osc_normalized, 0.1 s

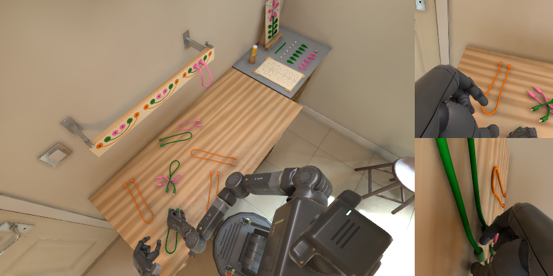R 471 27 11, 34 -67 -66, 91 41 5, 14, tips 12 26 124, 15 67 125, 6 43 74, -10 40 66, -21 39 60. L 466 173 204, 12 -70 -71, -99 -16 0, 17, tips 15 -25 125, 15 -69 125, 6 -43 74, -10 -40 66, -21 -39 60. Base. Camera 241 94 1100, 22 -42 -88, -91 -42 -2

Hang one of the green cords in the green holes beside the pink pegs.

[0.000, 0.000, 0.000, 0.000, 0.000, 0.000, 1.00, -0.002, 0.010, 0.000, 0.001, -0.011, 0.000, 0.000, 0.000, 0.000, 0.000, 0.000, 0.000, 0.000, 0.000, 0.000, 0.000, 0.000, 0.000, 0.000, 0.000, 0.000, 0.65, 0.000, 0.000, 0.000, 0.000, 0.000, 0.000, 0.000, 0.000, 0.000, 0.000, 0.000, 0.000, 0.000, 0.000, 0.000, 0.000, 0.000, 0.000]
